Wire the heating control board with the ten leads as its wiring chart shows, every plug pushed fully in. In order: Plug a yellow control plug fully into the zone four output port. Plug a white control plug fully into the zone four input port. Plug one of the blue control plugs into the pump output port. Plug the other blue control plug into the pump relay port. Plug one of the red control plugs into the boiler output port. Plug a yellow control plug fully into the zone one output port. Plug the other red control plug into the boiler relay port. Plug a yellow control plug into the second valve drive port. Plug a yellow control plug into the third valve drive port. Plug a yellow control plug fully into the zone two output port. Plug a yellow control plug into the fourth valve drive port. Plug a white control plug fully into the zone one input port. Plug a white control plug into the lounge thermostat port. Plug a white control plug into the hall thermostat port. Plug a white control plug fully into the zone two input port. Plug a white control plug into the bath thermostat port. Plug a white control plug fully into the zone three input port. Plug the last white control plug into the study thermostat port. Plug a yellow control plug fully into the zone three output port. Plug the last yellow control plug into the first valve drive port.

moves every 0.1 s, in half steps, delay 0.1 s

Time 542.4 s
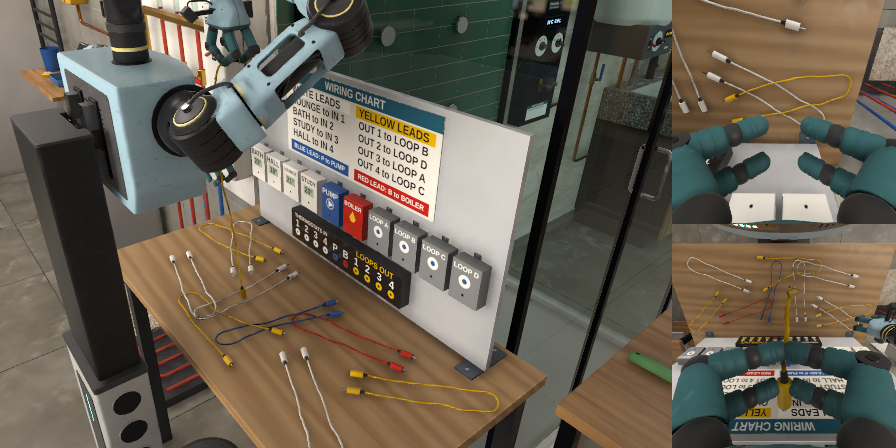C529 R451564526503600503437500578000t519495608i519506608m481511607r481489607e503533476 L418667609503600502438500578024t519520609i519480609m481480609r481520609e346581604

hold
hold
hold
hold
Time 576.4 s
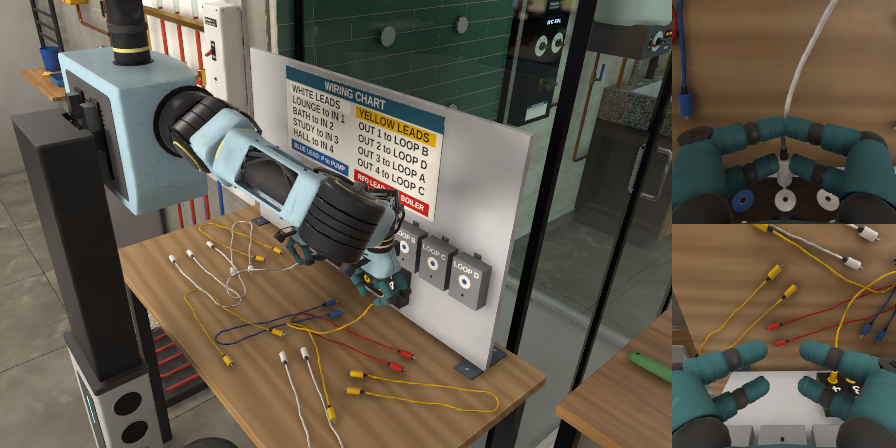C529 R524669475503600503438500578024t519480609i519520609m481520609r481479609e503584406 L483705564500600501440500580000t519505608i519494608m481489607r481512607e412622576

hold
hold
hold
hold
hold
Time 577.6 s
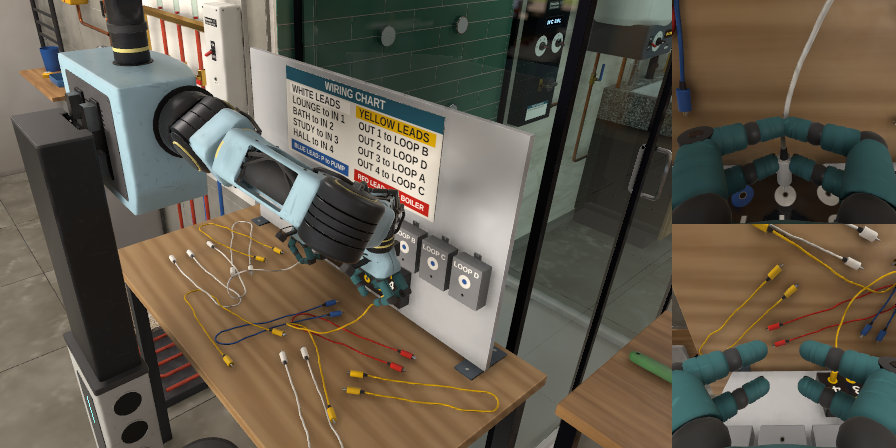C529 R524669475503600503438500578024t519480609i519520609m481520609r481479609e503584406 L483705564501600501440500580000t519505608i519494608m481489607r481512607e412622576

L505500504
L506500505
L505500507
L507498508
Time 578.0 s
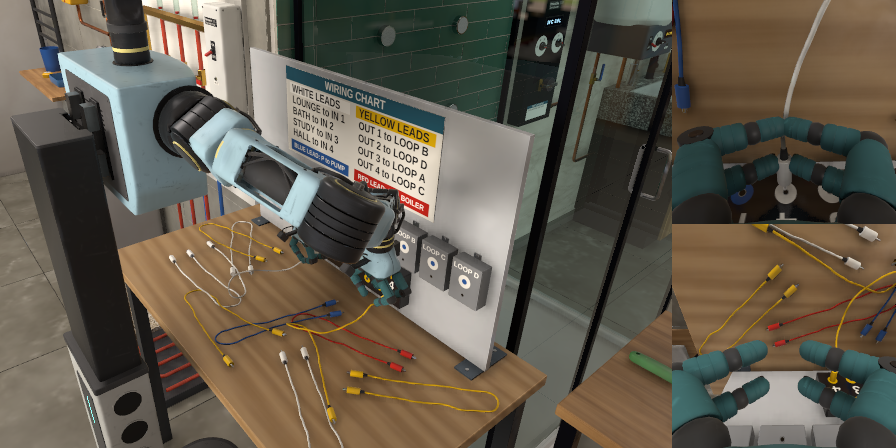C529 R524669475503600503438500578024t519480609i519520609m481520609r481479609e503584406 L485705565501600501440500580000t519505608i519494608m481489607r481512607e413622576

L507496508
L508496509
L510496510
L511498512
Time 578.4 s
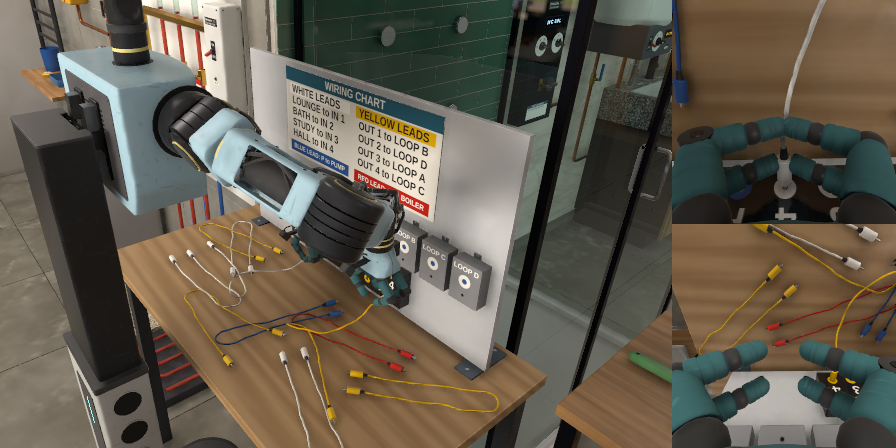C529 R524669475503600503438500578024t519480609i519520609m481520609r481479609e503584406 L486705566501600501440500580000t519505608i519494608m481489607r481512607e414621575

L513498513
L514498514
L516498515
L514498514
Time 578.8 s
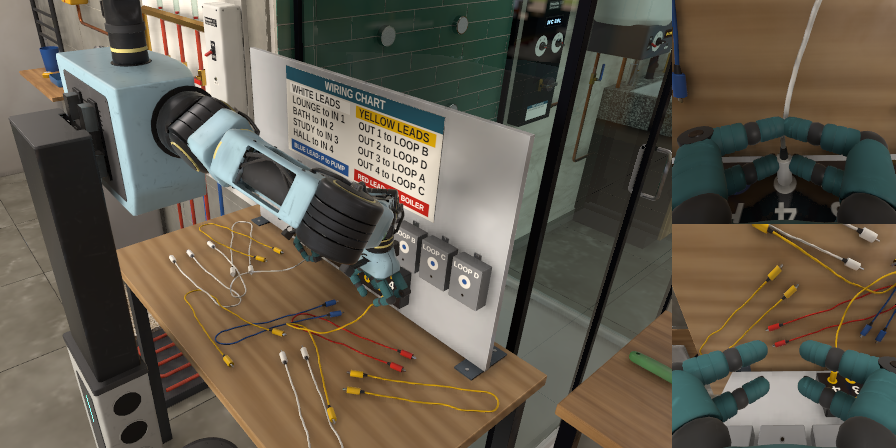C529 R524669475503600503438500578024t519480609i519520609m481520609r481479609e503584406 L487704567501600501440500580000t519505608i519494608m481489607r481512607e416620574

hold
L502498504
L496498499
L494500498
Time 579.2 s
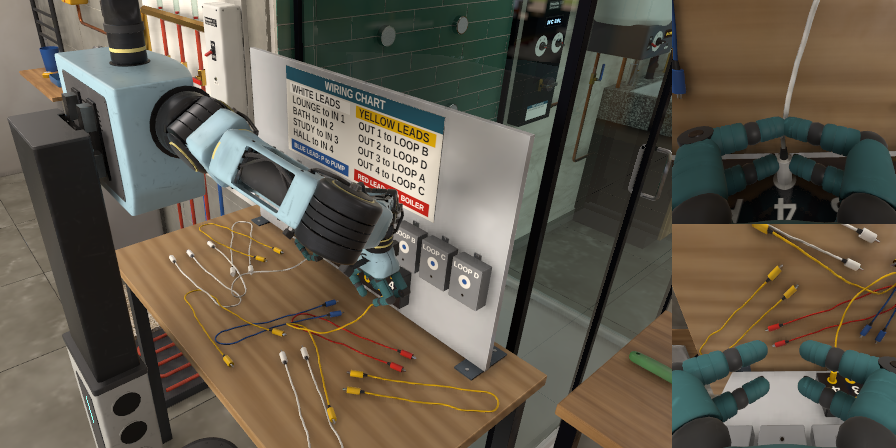C529 R524669475503600503438500578024t519480609i519520609m481520609r481479609e503585406 L488704568502600501440500580000t519505608i519494608m481489607r481512607e417620574

hold
hold
hold
Lm500517485
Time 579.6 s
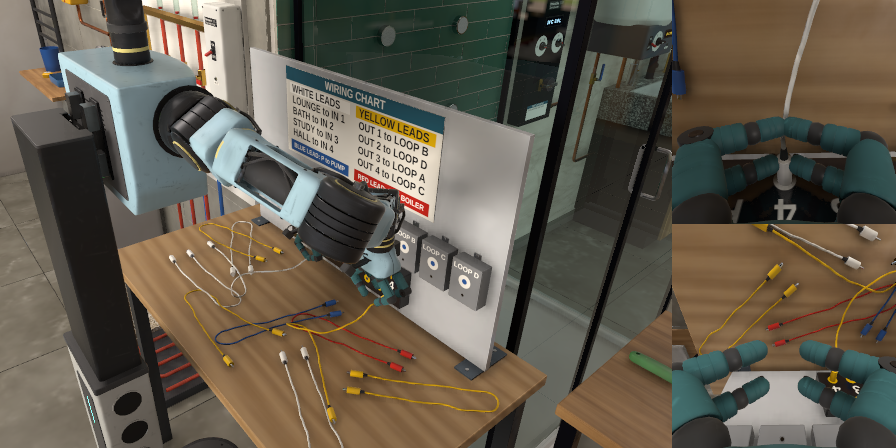C529 R524669476503600503438500578024t519480609i519520609m481520609r481479609e503584406 L488704568502600501440500580000t519505608i519494608m481489607r481512607e416620575

Lt500494493i500511488m500512490r500488490
Lt500505498i500497497m500501498r500499498
Lt500512501i500487501m500492502r500507502
Lt500514502i500485502m500491502r500508502
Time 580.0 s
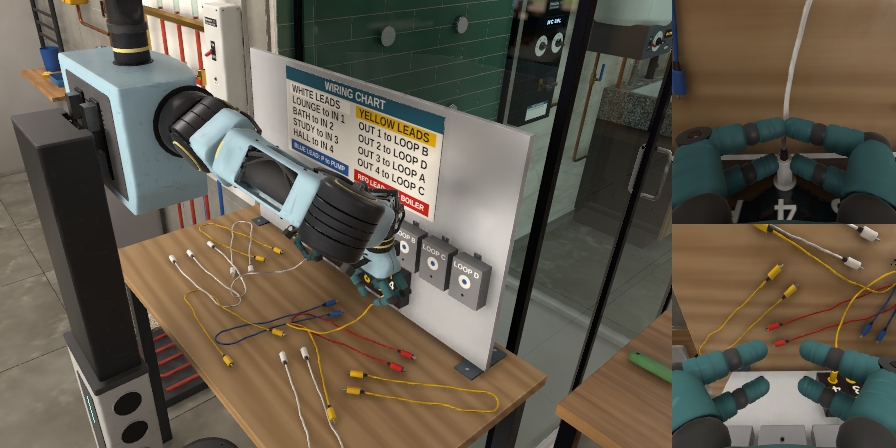C529 R524669475503600503438500578024t519480609i519520609m481520609r481479609e503584406 L488704568501600501440500580000t519508607i519493606m481488607r481513607e416620575

Lm500491502r500508502
L497498500i500494501m500495501r500505501
Lt500501500m500499500r500501500
hold
hold
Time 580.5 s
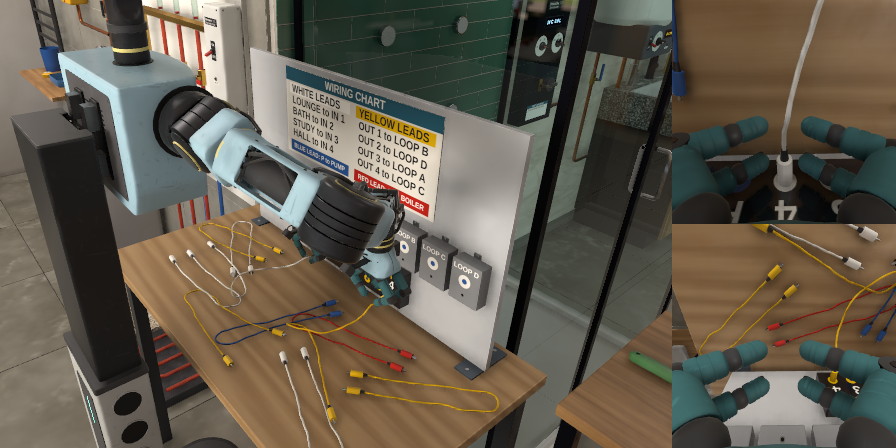C529 R524669475503600503438500578024t519480609i519520609m481520609r481479609e503584406 L488704568501600501440500580024t519520609i519480609m481480609r481520609e416620574

R496500502 L497498500
R491504511500502500500 L494490498
R483510525500504500500 L488480493
R469522552499508502500e515548535 L474456487500498497500
R455536579499510502500e521572560 L456434485501498496500
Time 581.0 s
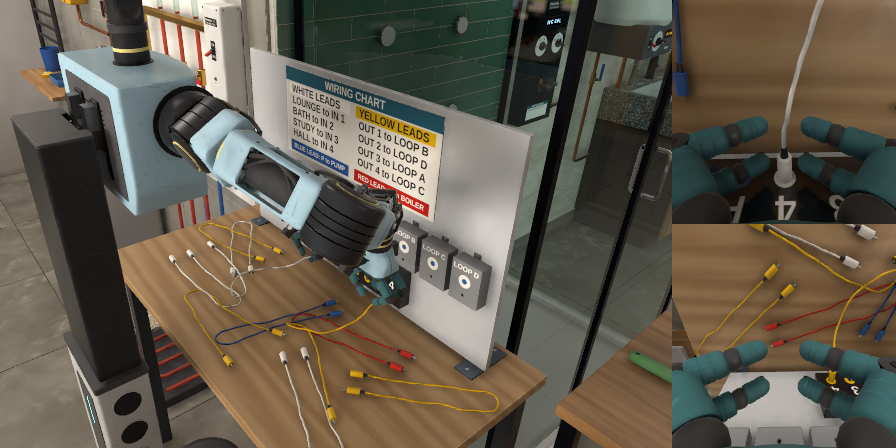C529 R523670477503600503439500579024t519480609i519520609m481520609r481479609e503586407 L487703567501600501440500580024t519520609i519480609m481480609r481520609e415620575

R442548607499514502500e522594584 L426412497
R432558627497516500500e518608606 L399402514
R426562638497516500500 L377410542
R422564642499516502500 L364426568
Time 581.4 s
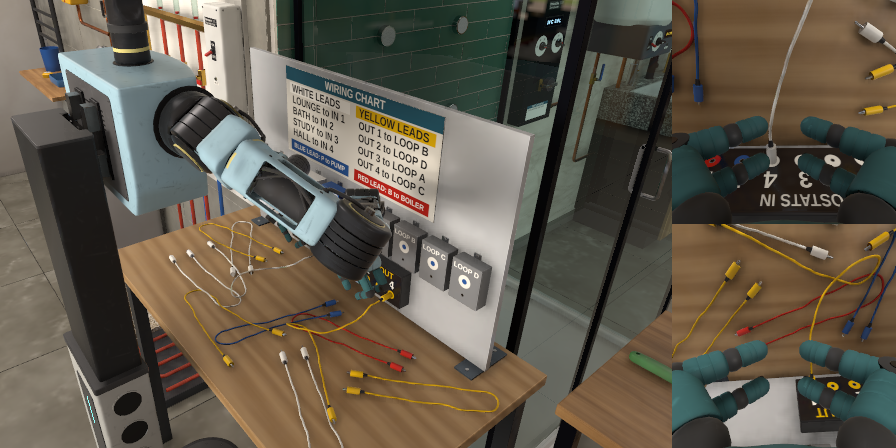C529 R515678494501600501445500583024t519480609i519520609m481520609r481479609e506599418 L476689567504600502439501579024t519520609i519480609m481480609r481520609e404620585

R421564644499518502500 L358444588500498503500
R419564643499518502500 L359452597
R422570640499518502500 L359458602
R426576631499516502500 L359458602
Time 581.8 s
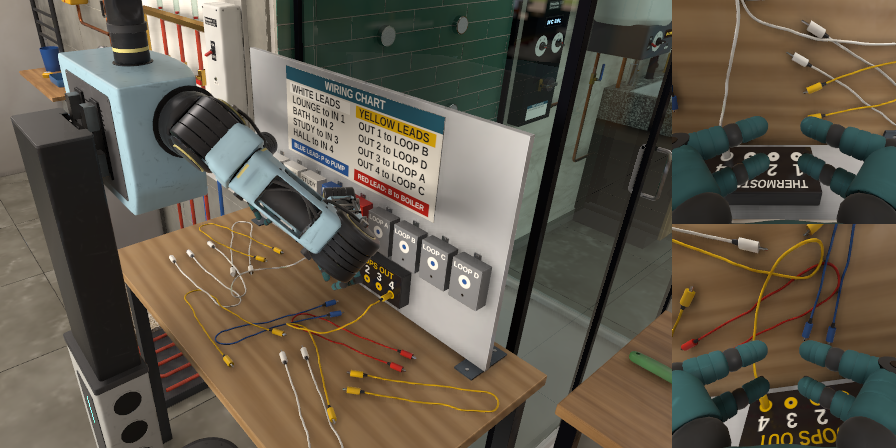C529 R502689517500600499453501588024t519480609i519520609m481520609r481479609e505615440 L454680580504600502439501579024t519520609i519480609m481480609r481520609e382614597

R443592600502512501500 L361458604499498502500
R462600567502508501500 L362458599
R479590532 L372460592
R491568511 L387464581500498503500
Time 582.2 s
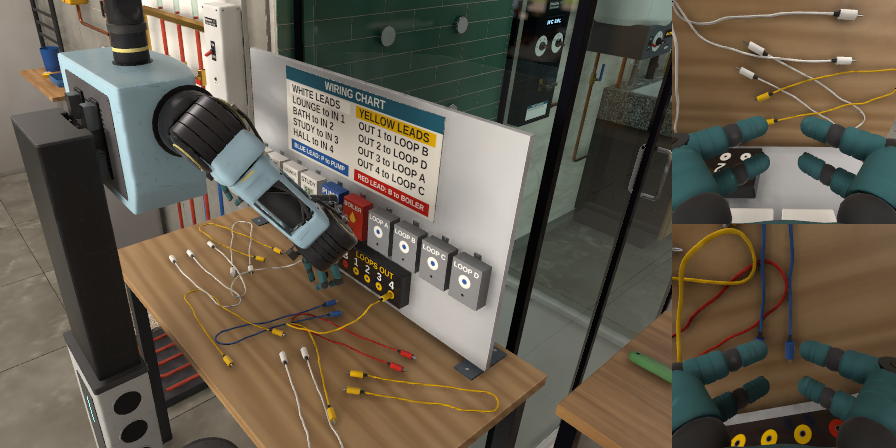C529 R494703533498600498459501591024t519480609i519520609m481520609r481479609e497624460 L432674597504600502438501578024t519520609i519480609m481480609r481520609e359600603

R498540499 L413472564
L439480544
L466488524
hold
